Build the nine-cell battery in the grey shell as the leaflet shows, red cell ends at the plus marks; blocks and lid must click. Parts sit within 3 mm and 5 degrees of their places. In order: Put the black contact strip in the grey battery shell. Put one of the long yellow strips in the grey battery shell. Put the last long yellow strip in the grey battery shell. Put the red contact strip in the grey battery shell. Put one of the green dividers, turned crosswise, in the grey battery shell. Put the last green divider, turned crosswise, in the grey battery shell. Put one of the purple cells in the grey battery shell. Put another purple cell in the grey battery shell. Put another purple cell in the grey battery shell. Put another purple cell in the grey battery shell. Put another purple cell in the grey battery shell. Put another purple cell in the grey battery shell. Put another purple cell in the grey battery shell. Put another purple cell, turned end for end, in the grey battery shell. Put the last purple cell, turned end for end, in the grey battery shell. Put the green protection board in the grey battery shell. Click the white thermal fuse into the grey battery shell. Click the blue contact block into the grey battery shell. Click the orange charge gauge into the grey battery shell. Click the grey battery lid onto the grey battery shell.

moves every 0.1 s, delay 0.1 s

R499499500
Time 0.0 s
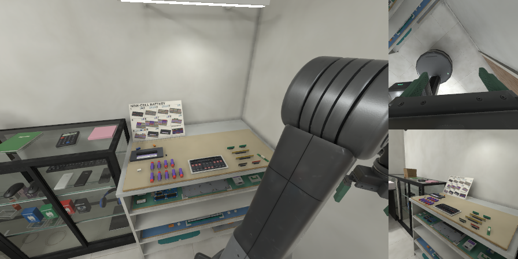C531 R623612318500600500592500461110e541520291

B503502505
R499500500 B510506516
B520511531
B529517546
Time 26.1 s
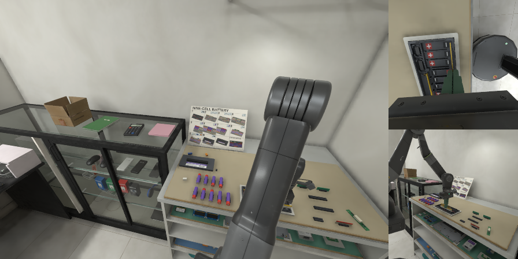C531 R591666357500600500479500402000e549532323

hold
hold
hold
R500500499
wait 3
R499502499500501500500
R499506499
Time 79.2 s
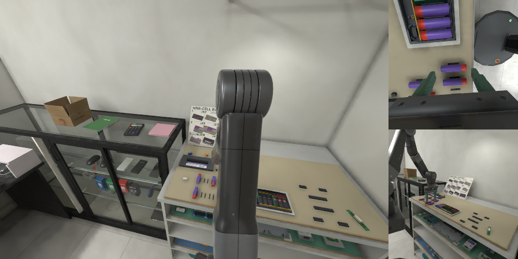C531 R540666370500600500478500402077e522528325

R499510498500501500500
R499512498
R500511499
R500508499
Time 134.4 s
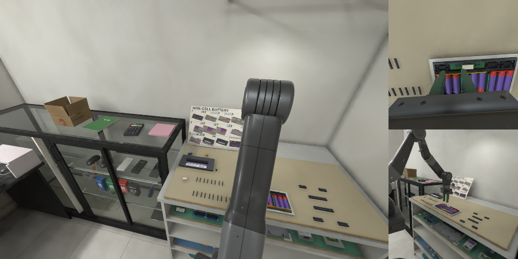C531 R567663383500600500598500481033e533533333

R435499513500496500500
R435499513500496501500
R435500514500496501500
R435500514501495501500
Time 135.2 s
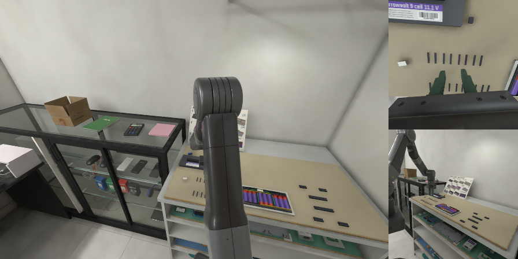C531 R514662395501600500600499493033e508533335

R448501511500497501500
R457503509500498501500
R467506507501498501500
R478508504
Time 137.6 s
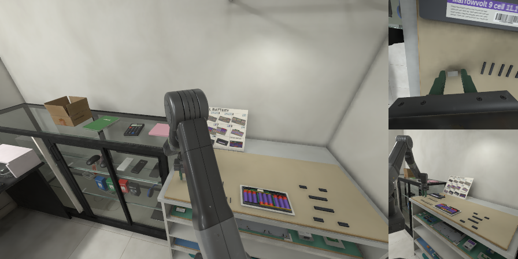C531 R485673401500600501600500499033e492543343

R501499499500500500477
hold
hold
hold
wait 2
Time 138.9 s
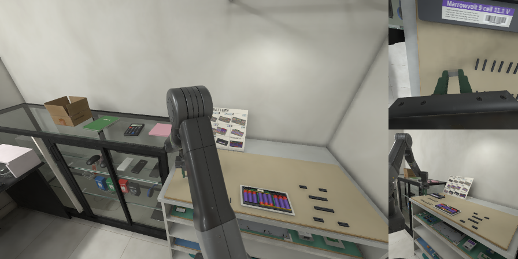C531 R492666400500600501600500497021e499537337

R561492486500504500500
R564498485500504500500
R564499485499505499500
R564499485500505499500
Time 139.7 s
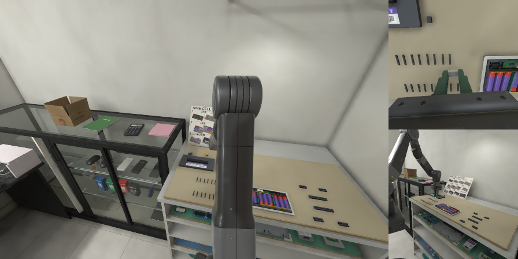C531 R546662388500600500599500483021e526532333

R547502489500503500500
R537505492500502499500
R528507494
R515508496500501499500
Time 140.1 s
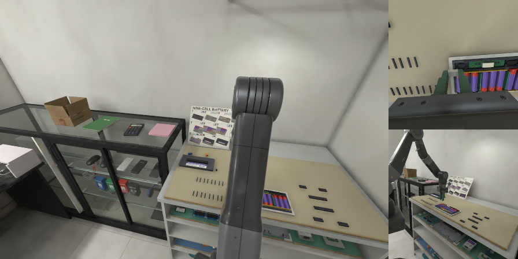C531 R564664384499600500598501479021e535534334

R505508498
R500505499
hold
hold
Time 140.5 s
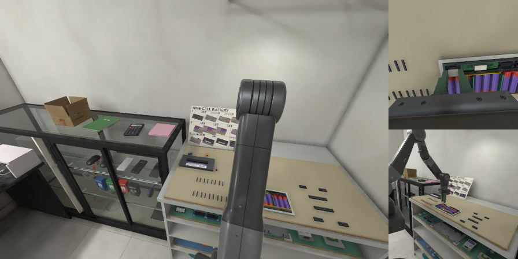C531 R567667383500600500598500478021e536535335

hold
hold
hold
R499499500
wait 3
R499503499
R499506499
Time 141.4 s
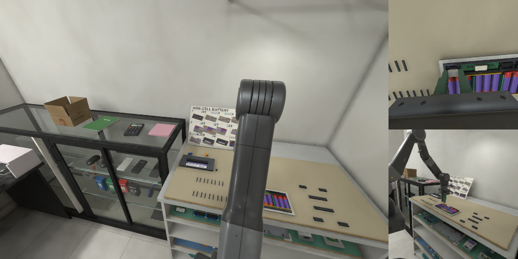C531 R567667383500600500598500478021e536535336

R500507499
R500506499
R499505499
R499505499
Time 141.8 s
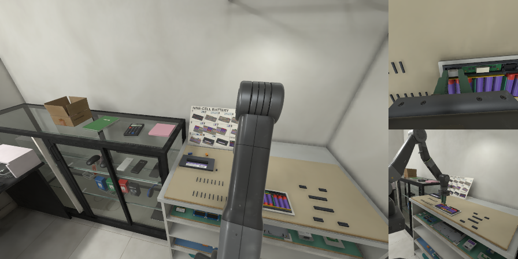C531 R567670383500600500598500478021e536537338

R500505499
R500505499
R500506499
R500508499
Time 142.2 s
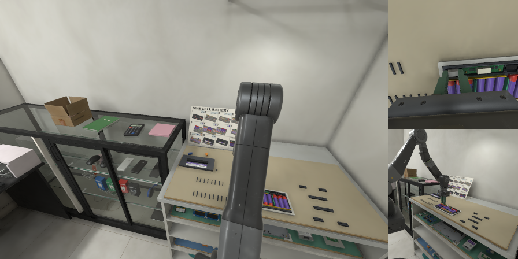C531 R567671384500600501598500478021e537537339

R500509499
R500509499
hold
hold
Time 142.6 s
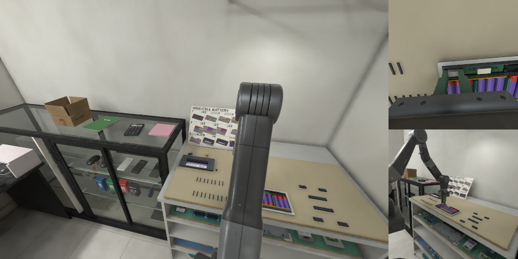C531 R567672384500600501598500478021e537537339

R500505499
R500502499
R500500499
R500498499
hold
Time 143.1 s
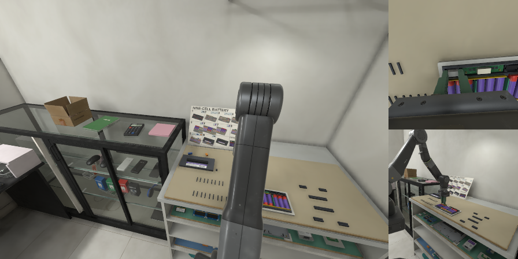C531 R567671383500600500598500478021e537537338

hold
R499498499500500500510
R499498499500500500506
hold
hold
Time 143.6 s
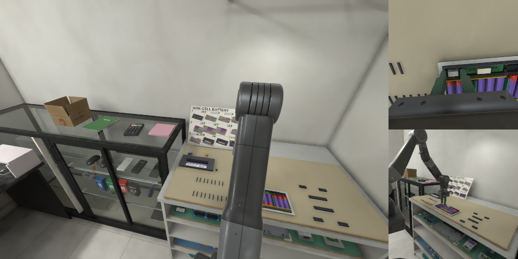C531 R566671383500600500598500478031e536537338

R500496500
R499489500
R491482508500499500514
R477480521500497500500
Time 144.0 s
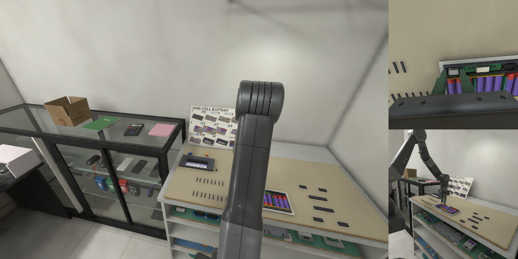C531 R566668384500600500598500478027e536536337

R466485533500496500500
R459492539500495500500
R456497542500494500500
R456499543500493500500
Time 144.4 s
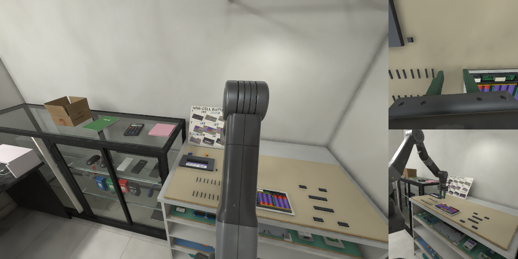C531 R551663399500600500599500485041e528536339

R456500543500493501500
R456500543501493501500
R456499543501493500500
R456499542500493500500
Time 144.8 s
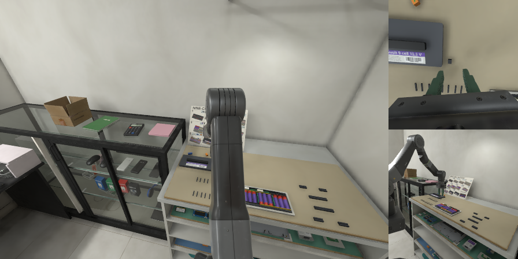C531 R529663421501600500600499497041e516545350

R456499542500493501500
R456500543501493501500
R457500542501493500500
R458499541501494500500
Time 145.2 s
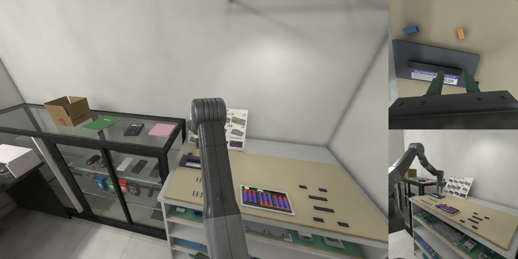C531 R510663440501600500600500508041e506557360

R462500537501495501500
R467501532501496501500
R473504526500496500500
R479506520500497500500
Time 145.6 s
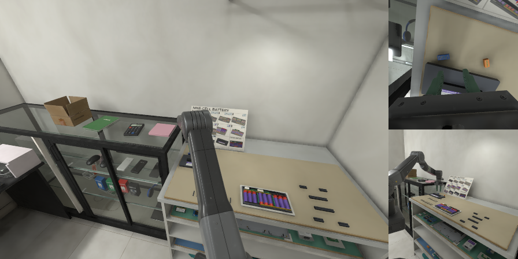C531 R495664455500600500599500514041e498571369

R487508513
R494507506
R499505501
hold
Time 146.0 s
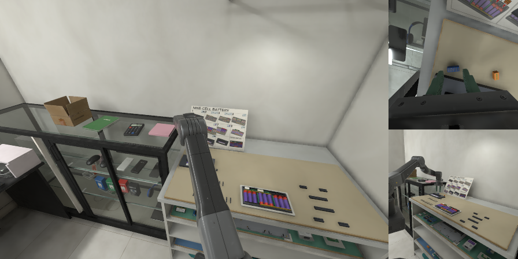C531 R491667459500600500599500516041e496577371

hold
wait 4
R501499498
hold
hold
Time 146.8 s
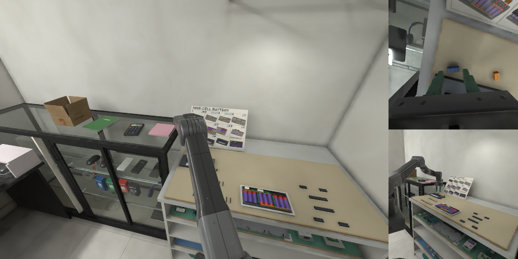C531 R491667459500600500599500515041e496577371

hold
R501504498501499500500
R501509497
R500511497
R500510498
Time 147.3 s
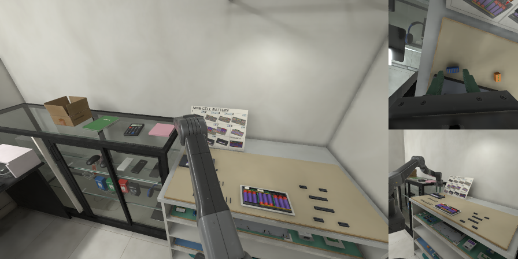C531 R492669458500600501599500516041e496577371

R500508498
R501505499
R501501499
hold
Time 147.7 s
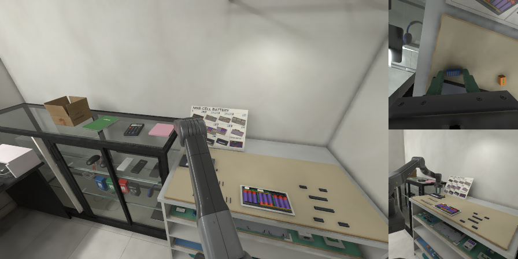C531 R492674458500600500599500516041e496579372

R500498499500500500477
R500499499
hold
hold
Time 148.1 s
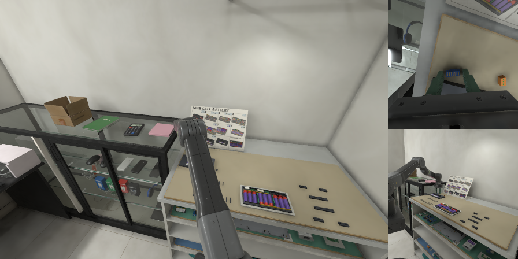C531 R491674458500600500599500516039e496579372

hold
hold
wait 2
R502491498
R505482495
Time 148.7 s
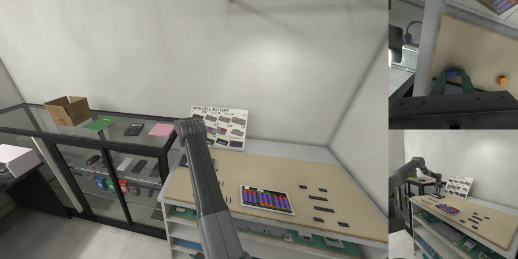C531 R492672458500600500599500516029e496578372

R517475486500502501500
R530475476500503500500
R542482468500504500500
R548491463499505500500
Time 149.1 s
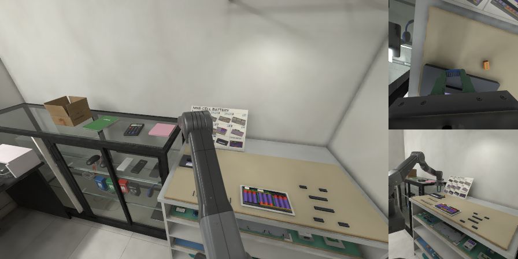C531 R503663449500600501599500512029e503564365

R550497461499505500500
R550499460500505500500
R551499460500505500500
R551499460500505500500
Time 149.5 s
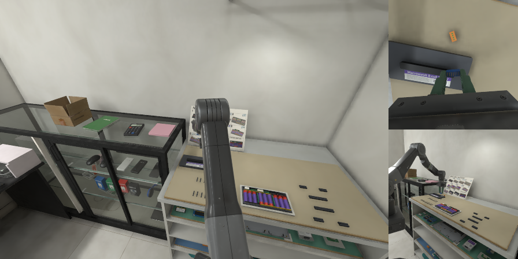C531 R525663432499600501600501504029e514551356

R551499461499506499500
R551499461499506499500
R551499461500506500500
R551499461500506500500
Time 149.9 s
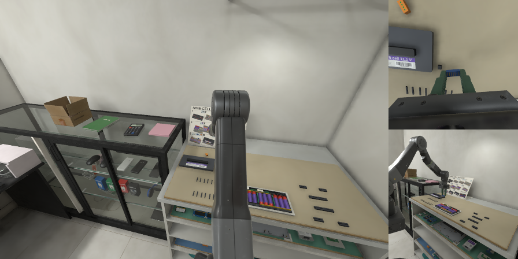C531 R547663415499600501600501496029e525543348

R550499461500505499500
R550499461500505499500
R550499460499506500500
R550499461499505500500
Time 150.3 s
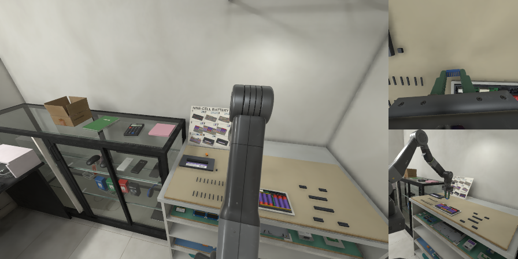C531 R569663398499600500599501487029e537539341

R549499462500505499500
R547500463500505499500
R542501467500504500500
R536502472
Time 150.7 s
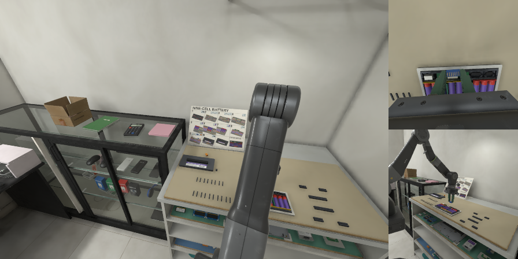C531 R589663383499600501598501480029e547537334

R528504478499502499500
R520507484
R511508491
R503508496
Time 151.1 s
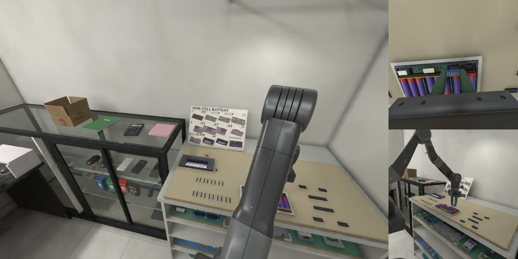C531 R599666376500600500598500478029e553539333

hold
R499501500
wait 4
R498499500
hold
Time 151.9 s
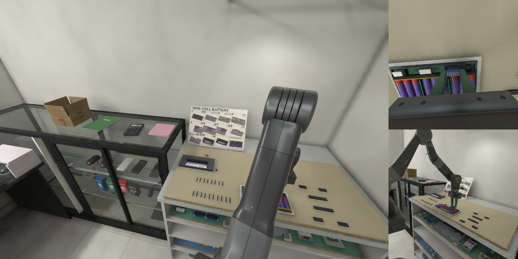C531 R599667375500600500598500478029e554539334

hold
hold
R499503500501501500500
R499506500
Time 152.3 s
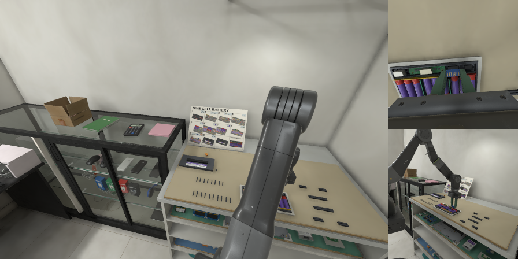C531 R599668376500600500598500478029e554539334

R499507499
R499506499500500500500
R499505500
R499504500
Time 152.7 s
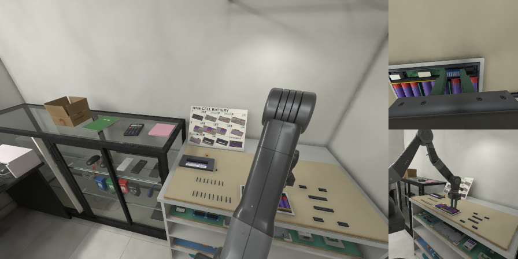C531 R599670376500600500597500478029e555541335

R500505499
R499505499
R499507499
R499508499
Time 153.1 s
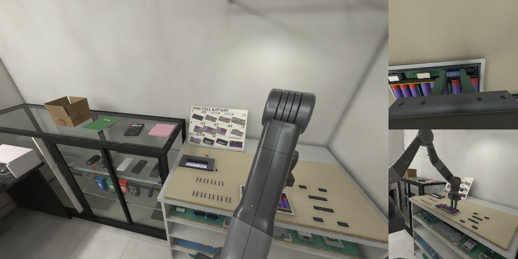C531 R599671376500600501597500478029e555541336

R499509499
R499510499
hold
hold
R499505499
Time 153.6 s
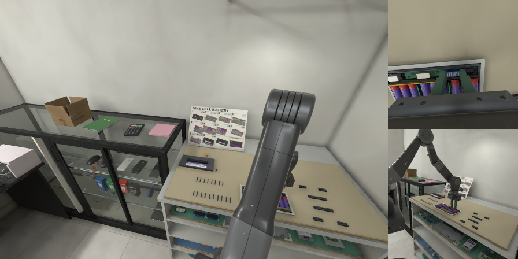C531 R599672376500600501597500478029e556542337

R499502499
R499499499
R499498499
hold
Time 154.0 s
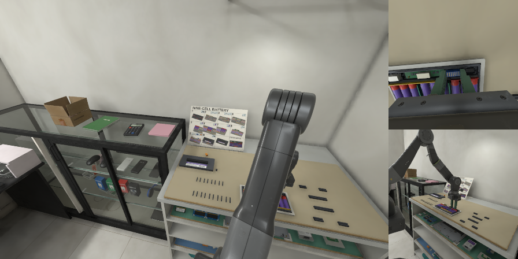C531 R599671376500600501597500478029e555541336

R499497499
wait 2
R499498500499500500510
R499498500499500501506
R499498499500500501500
